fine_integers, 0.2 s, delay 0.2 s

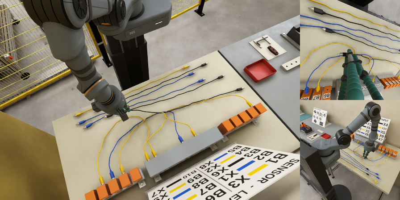R 394 -194 967, -5 19 -98, -82 55 15, 19. Base. Camera 730 -199 1683, -42 17 -89, 44 90 -4
39416,-19396,96669,-14365,27257,2948,1883,0,0,0

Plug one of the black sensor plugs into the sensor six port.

42613,-20676,97824,-18341,25766,3010,972,2,-23,-1
